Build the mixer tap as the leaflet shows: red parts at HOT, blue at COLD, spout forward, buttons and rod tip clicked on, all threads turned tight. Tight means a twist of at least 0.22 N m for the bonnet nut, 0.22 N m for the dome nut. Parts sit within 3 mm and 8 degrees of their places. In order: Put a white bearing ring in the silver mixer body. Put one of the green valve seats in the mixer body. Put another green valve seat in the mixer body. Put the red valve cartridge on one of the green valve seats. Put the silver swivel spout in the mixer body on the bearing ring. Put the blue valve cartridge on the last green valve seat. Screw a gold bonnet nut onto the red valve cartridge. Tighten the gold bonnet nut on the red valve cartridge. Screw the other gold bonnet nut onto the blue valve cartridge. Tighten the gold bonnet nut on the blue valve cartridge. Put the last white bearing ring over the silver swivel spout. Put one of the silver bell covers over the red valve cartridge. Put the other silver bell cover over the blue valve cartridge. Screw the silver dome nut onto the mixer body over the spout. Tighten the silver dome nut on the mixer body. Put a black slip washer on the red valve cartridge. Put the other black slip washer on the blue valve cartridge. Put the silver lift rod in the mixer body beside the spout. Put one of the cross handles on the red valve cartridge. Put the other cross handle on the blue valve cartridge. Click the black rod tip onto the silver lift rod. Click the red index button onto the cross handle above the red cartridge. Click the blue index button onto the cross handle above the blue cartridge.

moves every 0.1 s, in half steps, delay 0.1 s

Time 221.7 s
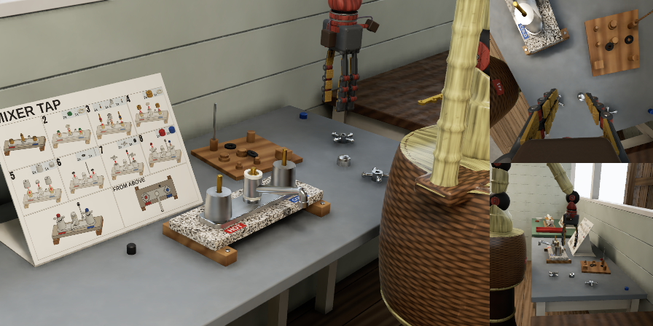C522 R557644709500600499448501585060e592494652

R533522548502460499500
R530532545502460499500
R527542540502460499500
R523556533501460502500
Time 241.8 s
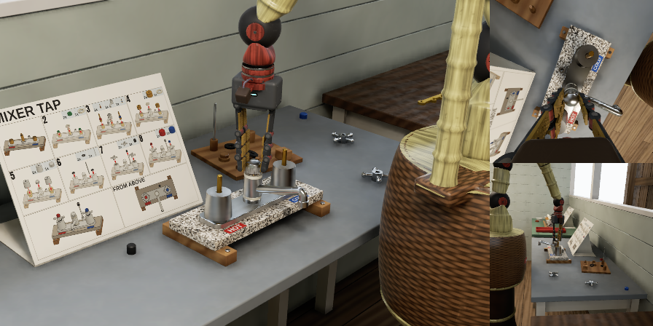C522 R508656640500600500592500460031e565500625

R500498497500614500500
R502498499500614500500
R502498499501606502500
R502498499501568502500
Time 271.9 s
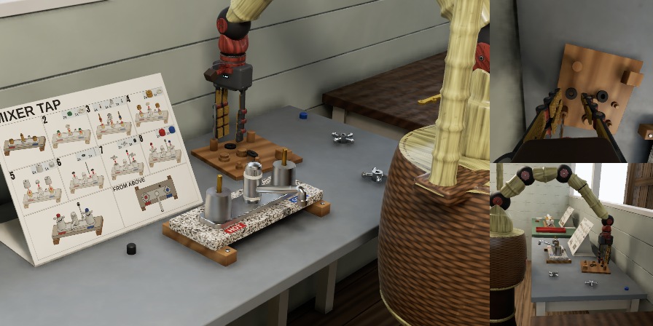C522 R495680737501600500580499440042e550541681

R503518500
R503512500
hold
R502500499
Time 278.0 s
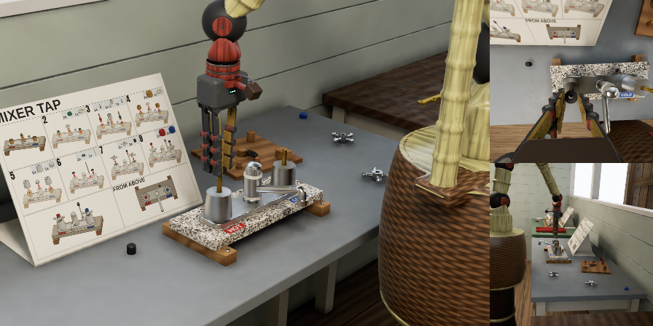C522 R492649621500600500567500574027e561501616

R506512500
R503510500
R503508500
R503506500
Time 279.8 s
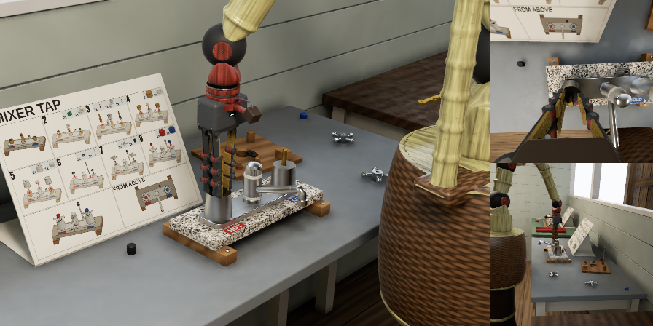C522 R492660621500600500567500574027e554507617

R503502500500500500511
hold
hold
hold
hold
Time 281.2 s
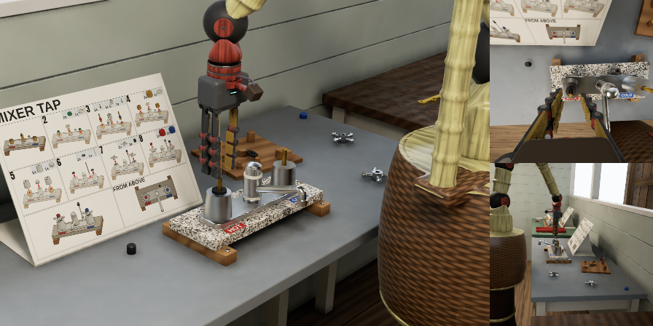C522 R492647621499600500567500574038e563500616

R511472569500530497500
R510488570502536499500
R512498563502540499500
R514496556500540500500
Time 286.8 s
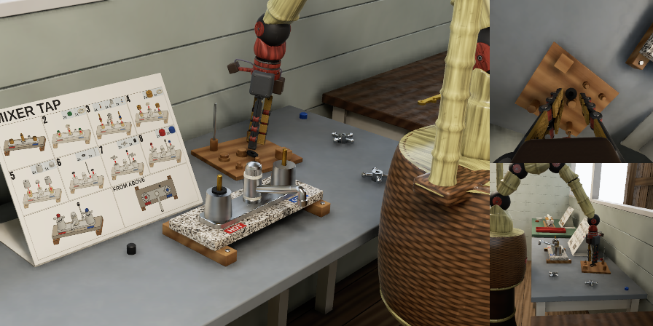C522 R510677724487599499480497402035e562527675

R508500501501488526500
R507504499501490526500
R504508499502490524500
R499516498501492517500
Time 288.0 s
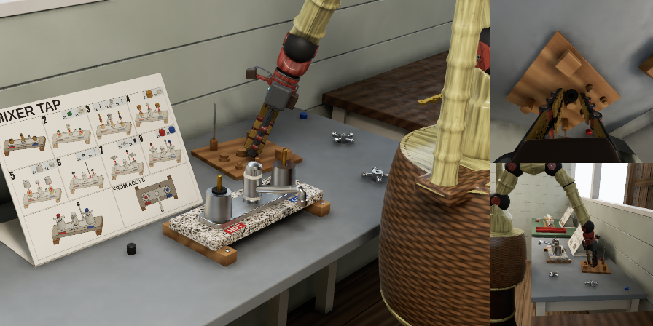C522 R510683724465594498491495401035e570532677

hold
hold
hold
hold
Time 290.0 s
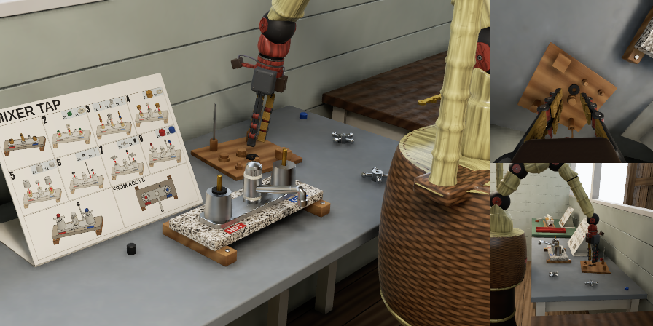C522 R510675724487599499471495404039e563524675

R500490494500514479500
R498498488501510486500
R494506487502504493500
R499512490500502497500
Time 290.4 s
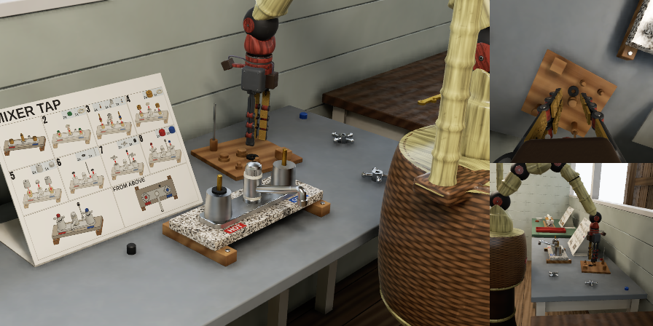C522 R509675722499600500463500407039e558525674

R502510496
hold
hold
R502496499
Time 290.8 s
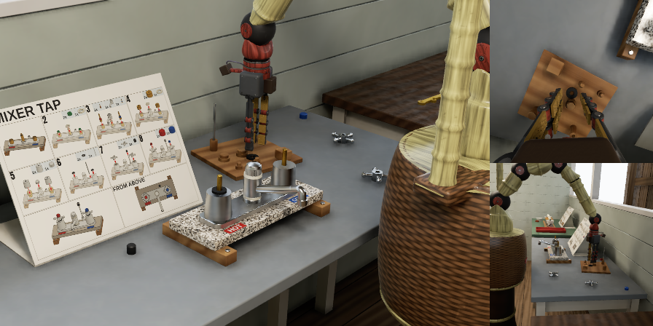C522 R509677722500600500462500407039e556527674

hold
hold
hold
R503512497
R503524497
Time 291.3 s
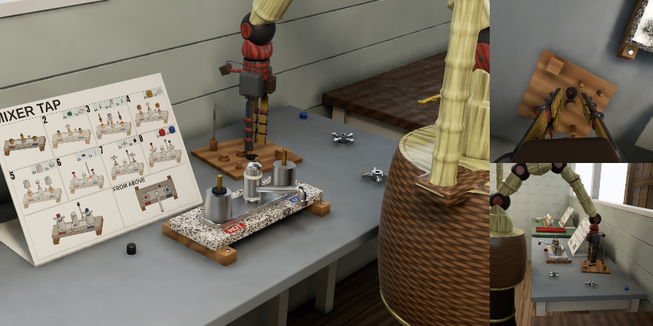C522 R509677722500600500462500407039e556527674

R503530497
R501524502
R503518500
R503512500
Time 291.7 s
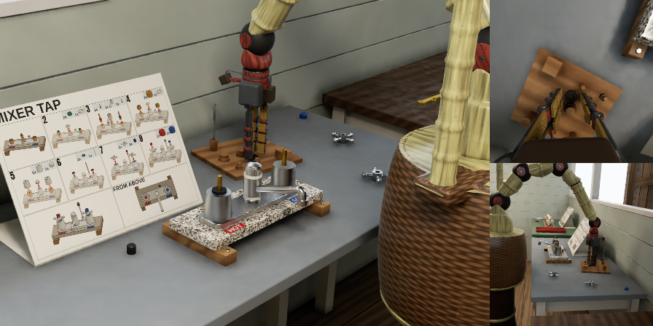C522 R509683721500600500462500407039e555531676

hold
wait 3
R502498499500500500490
R502496499500500500490
R502496499500500500490
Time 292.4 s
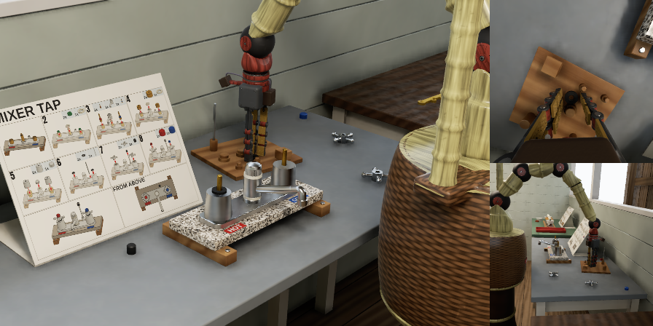C522 R509685721500600500462500407039e554532676

hold
hold
R504496499498500501465
hold
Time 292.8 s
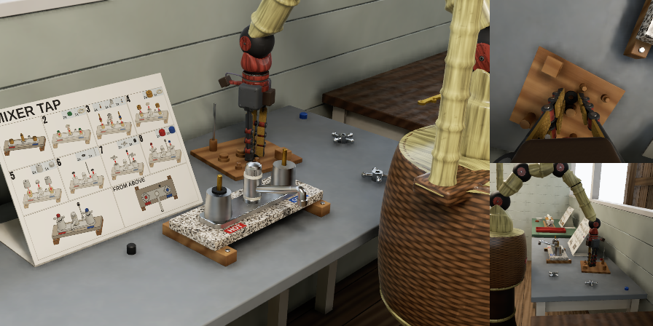C522 R509685721500600500462500407028e554532676

hold
hold
hold
hold
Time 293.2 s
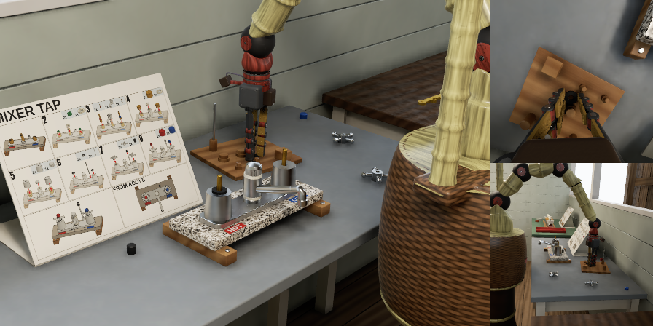C522 R509685721500600499462500407027e554532676

hold
hold
hold
R503474500500494500500
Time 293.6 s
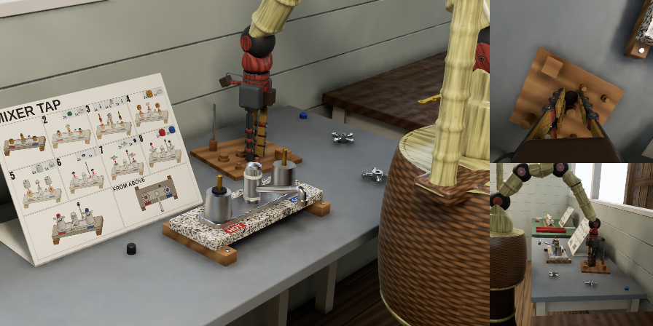C522 R509685721500600499462500407027e554532676

R503450500500488500500
R500432500501478502500
R503432497500468500500
R503436500500462500500
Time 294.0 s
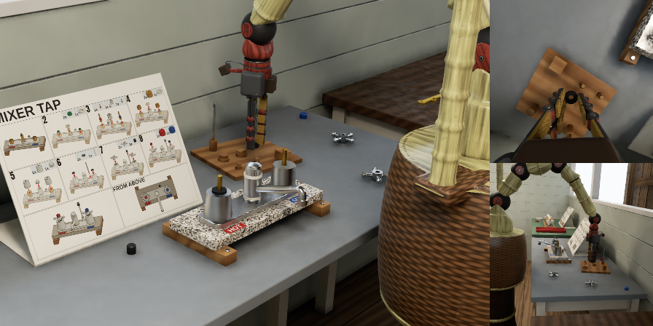C522 R509675721499600500473500404027e557527674

R501440502499462498500
R502446499499462498500
R502448496499462498500
R505452493500460500500
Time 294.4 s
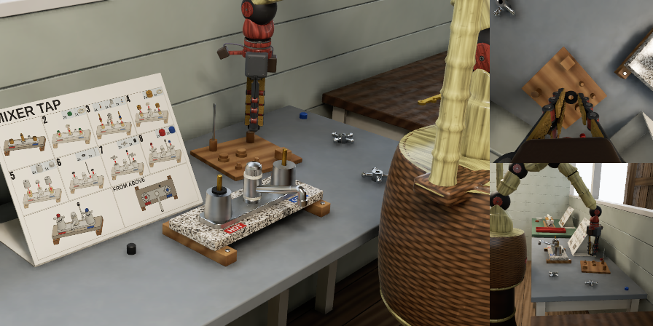C522 R509665721500600500497500400027e560519670

R507452489500460500500
R507456486498462501500
R507458484498462501500
R509462482499462498500
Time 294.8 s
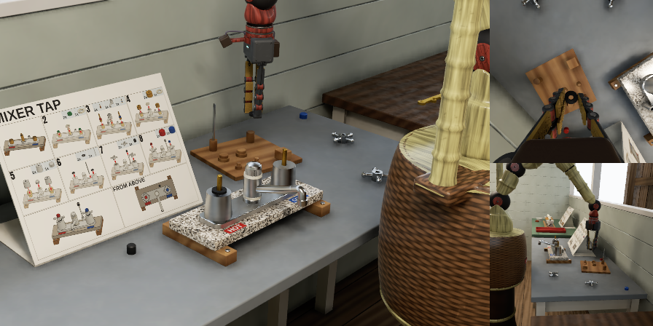C522 R509655719500600500528500404027e563513666

R507464481499460498500
R509468477500460500500
R509470474500462500500
R511474470500462500500
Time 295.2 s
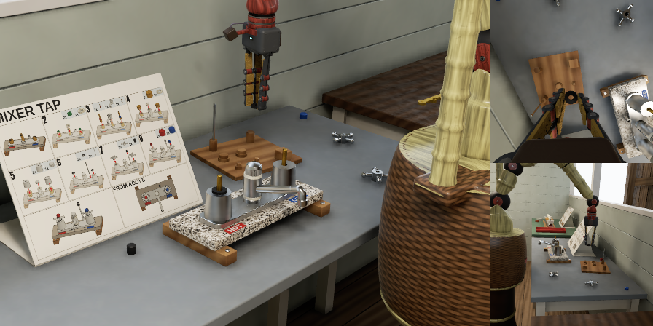C522 R511648715500600501554501416027e566508662

R510478468499462498500
R511482467497462500500
R511484467498462501500
R514486467498460501500
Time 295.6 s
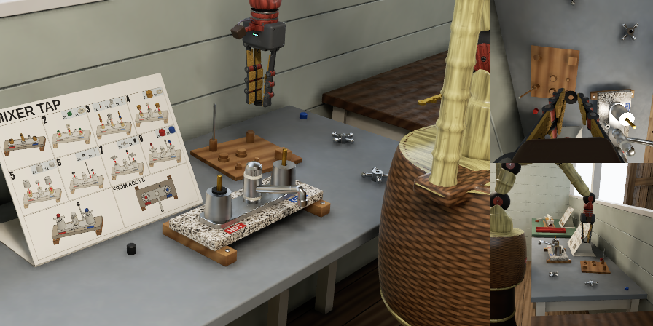C522 R512644708500600500575500434027e569504657

R513488466500460500500
R511492464500462500500
R511494464500462500500
R513494466499462498500
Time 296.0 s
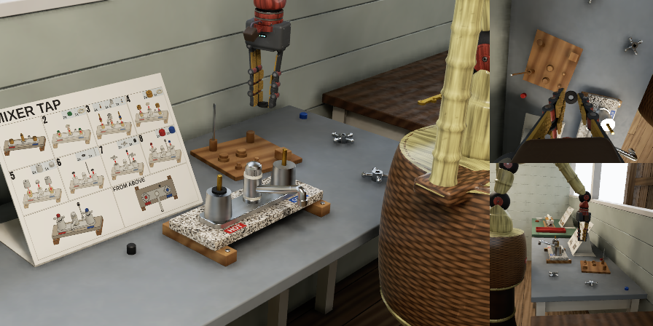C522 R514643701500600500591500458027e571501652

R513494466499462498500
R511496464497462500500
R513496463498460501500
R513496463498460501500
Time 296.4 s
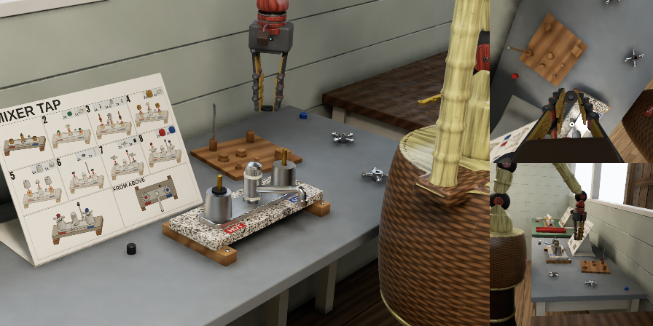C522 R516643693500600500599500484027e573499648

R514498461500462500500
R512496461500462500500
R512498461500462500500
R512496461498462501500
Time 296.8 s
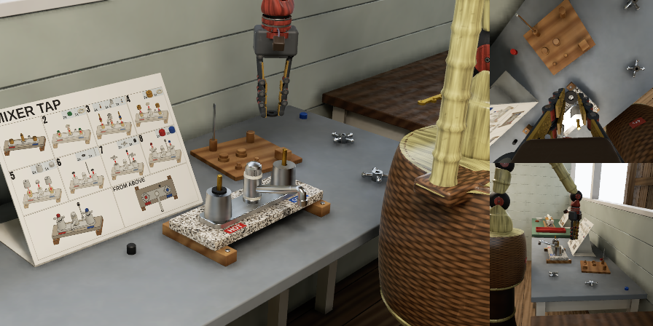C522 R518643685500600500599500512027e575497644

R515498459497462500500
R516496457500462500500
R516498455500460500500
R515498453500460500500
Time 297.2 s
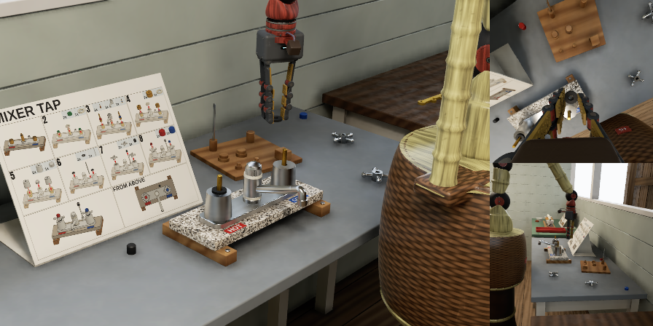C522 R520643677500600500592500539027e577495640

R515500450497462500500
R517502446497462500500
R517506443498462501500
R519514445500468500500
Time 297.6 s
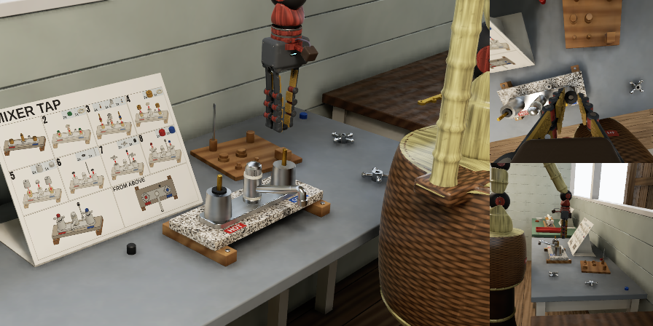C522 R523644666500600500577500563027e579493635

R517520452500476500500
R511522470498486501500
R505518488
hold
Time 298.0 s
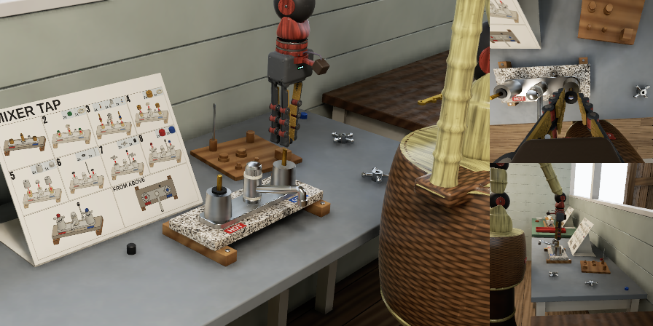C522 R525648658500600500567500574027e579493631

hold
R503496500500500500500
hold
hold
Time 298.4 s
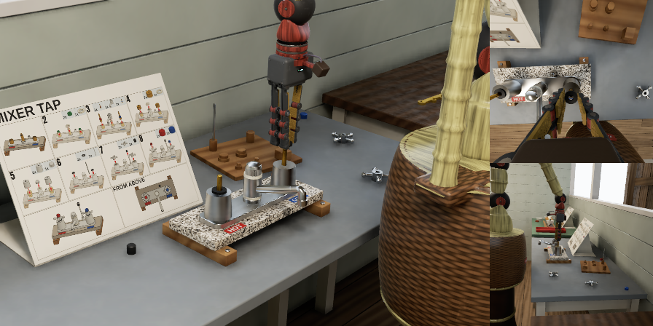C522 R525649658500600500567500574027e578494632

hold
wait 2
R504504499
R503510500
R503512500
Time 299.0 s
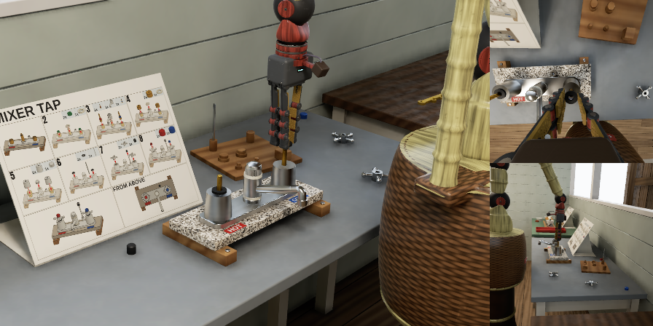C522 R525649658500600500567500574027e578494632

R501508502
R503508500
R503508500
hold
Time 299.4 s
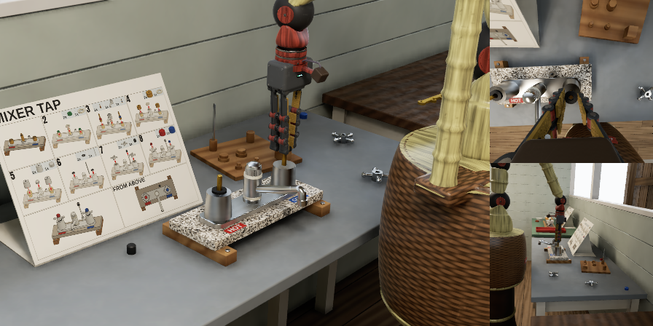C522 R525652658500600500567500574027e576495633

hold
hold
hold
R504510499
R503522500
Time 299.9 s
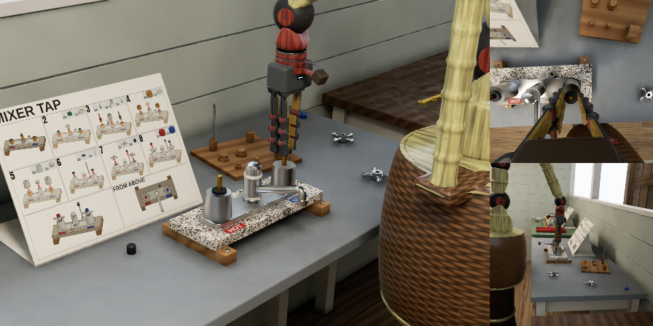C522 R525653658500600500567500574027e575496633

R503530500
R502526499
R503520497
R504512499
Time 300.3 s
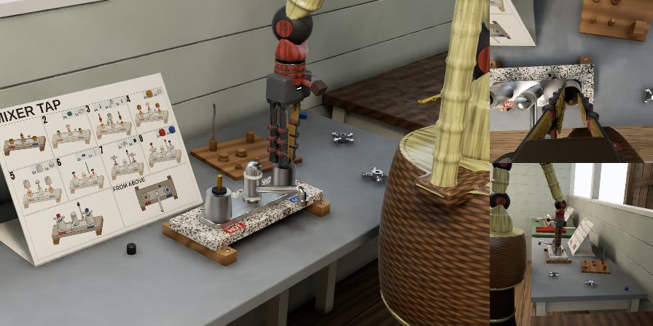C522 R525659658500600500567500574027e571499635

hold
R503500500
hold
hold
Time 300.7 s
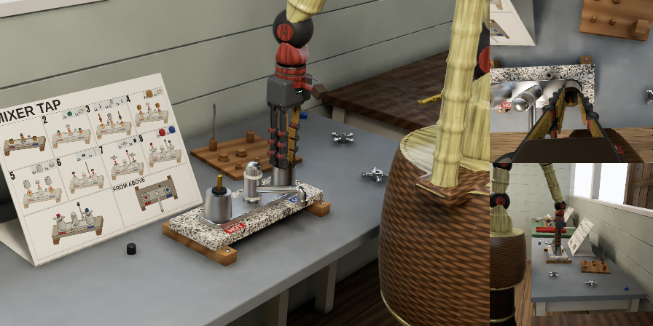C522 R525661658500600500567500574027e570500636

R503500500500500500511
hold
hold
hold
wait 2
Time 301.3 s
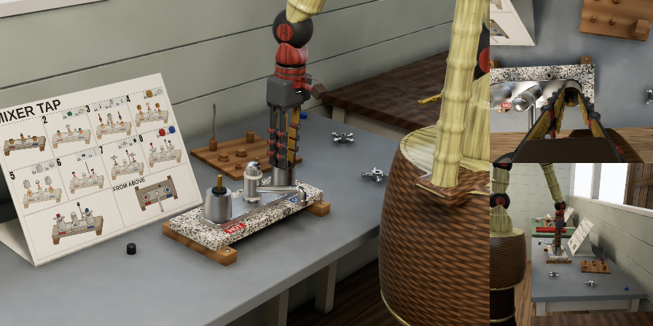C522 R525661658500600500567500574034e570500636

hold
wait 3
R502476499
R502450499
R500418503
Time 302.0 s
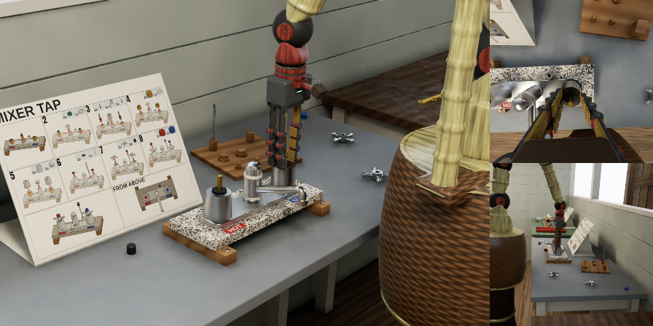C522 R525660658500600500567500574038e571499636

R499406511
R479428544
R458466578
R441492600
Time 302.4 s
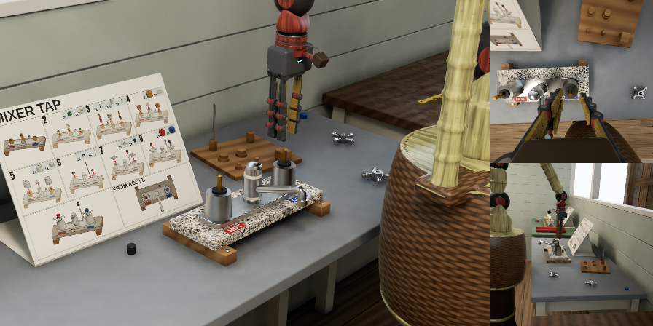C522 R524643661499600500567500574038e581492632

R439498604
R444496600
R450496598
R450494598
